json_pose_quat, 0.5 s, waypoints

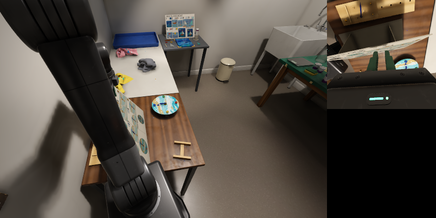R 499 -20 299, 0 -1 -100, 94 -35 0, 17. Base. Camera -96 -33 775, 62 -28 -73, -41 -91 0
{"arm": {"position": [0.499, -0.020, 0.299], "rotation": [0.004, 0.822, 0.570, -0.003], "gripper": 0.017}, "base": [0.000, 0.000, 0.000]}

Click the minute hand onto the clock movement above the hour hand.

{"arm": {"position": [0.469, 0.068, 0.231], "rotation": [0.001, 0.827, 0.563, 0.000]}}
